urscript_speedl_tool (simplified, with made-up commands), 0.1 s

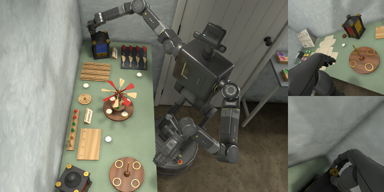R -255 1344 1507, 0 100 0, -59 0 81, 16, tips 12 32 124, 24 63 125, 5 62 124, -9 40 60, -21 40 54. L 224 1234 514, 0 100 0, 74 0 67, 96, tips 15 12 123, 21 -106 124, 4 -106 125, -13 -107 122, -28 -104 102. Base. Camera 1521, 8 81 57, 99 -10 0

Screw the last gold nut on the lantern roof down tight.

right: speedl(in_tool([0.001, 0.001, 0.006, -0.02, -0.02, -0.53]), a=5)
right: rq_move(210)
right: set_thumb([-0.005, -0.020, 0.002])
right: set_index([0.002, 0.018, 0.001])
right: set_middle([0.000, 0.012, 0.002])
right: set_ring([0.000, 0.000, 0.000])
right: set_little([0.000, 0.000, 0.000])
left: speedl(in_tool([0.000, 0.000, 0.000, 0.00, 0.00, 0.00]), a=5)
left: rq_move(0)
left: set_thumb([0.000, 0.000, 0.000])
left: set_index([0.000, 0.000, 0.000])
left: set_middle([0.000, 0.000, 0.000])
left: set_ring([0.000, 0.000, 0.000])
left: set_little([0.000, 0.000, 0.000])
set_base([0.000, 0.000, 0.00])
